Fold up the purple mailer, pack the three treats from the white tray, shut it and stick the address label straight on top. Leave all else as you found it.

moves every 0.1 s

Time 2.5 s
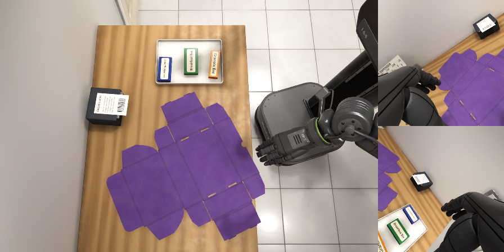C575 R530666400500600500404500471081t513490603i518589604m503590605r489590602l476588586e602622465 L556681288500600500596500529081t513510603i518411604m503410605r489410602l476412586e643638254

B518506510
B531511517
B540514523
B547517527
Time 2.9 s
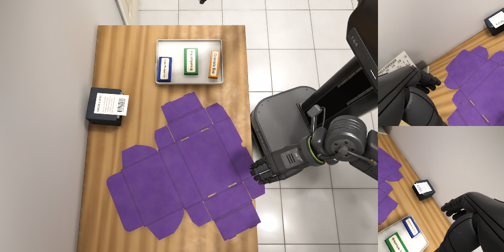C575 R518666384500600500406500466081t513490603i518589604m503590605r489590602l476588586e589622454 L550681274500600500594500534081t513510603i518411604m503410605r489410602l476412586e639638246

B550518529
B549518528
B544516526
B536513521
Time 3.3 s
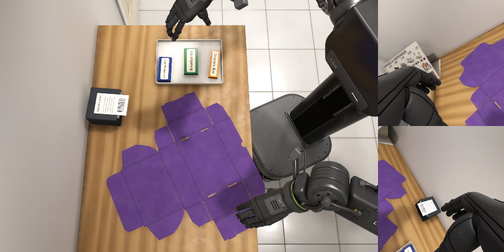C575 R500666359500600500409500458081t513490603i518589604m503590605r489590602l476588586e566622435 L541682251500600500591500542081t513510603i518411604m503410605r489410602l476412586e633638231

B525509514
B512504507
hold
hold
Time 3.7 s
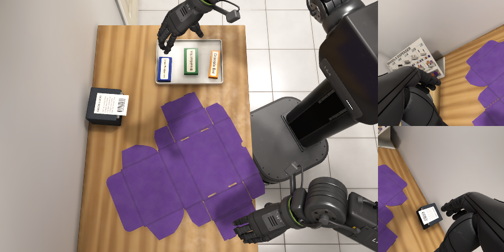C575 R497666353500600500410500457081t513490603i518589604m503590605r489590602l476588586e559622428 L540682246500600500590500543081t513510603i518411604m503410605r489410602l476412586e631638226

hold
hold
hold
hold
